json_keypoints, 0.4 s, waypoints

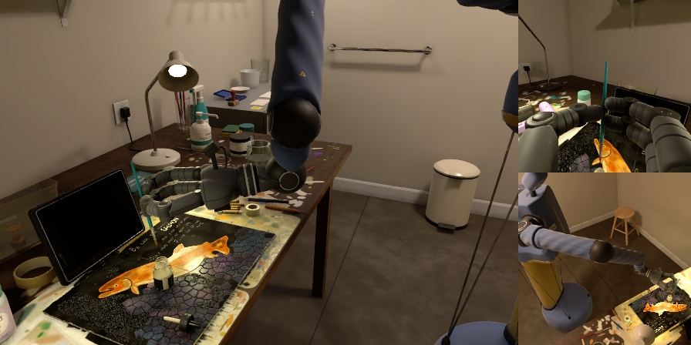R 1037 -166 200, 96 -26 -14, -26 -97 0, 0, tips 0 -13 158, 15 9 159, -15 9 159. Camera 1064 493 521, -33 -86 -40, -93 36 -1
{"arm": {"points": [922.8, -134.7, 217.4, 1040.1, -156.1, 200.1, 1034.9, -175.4, 200.1], "thumb": [0.0, -12.9, 157.9], "index": [15.2, 9.1, 159.2], "middle": [-15.2, 9.0, 159.4]}}

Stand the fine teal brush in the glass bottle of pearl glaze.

{"arm": {"points": [924.8, -133.7, 209.5, 1042.0, -155.3, 192.7, 1036.8, -174.6, 192.8], "thumb": [0.0, -12.0, 157.4], "index": [15.2, 7.8, 158.5], "middle": [-15.2, 8.0, 158.9]}}
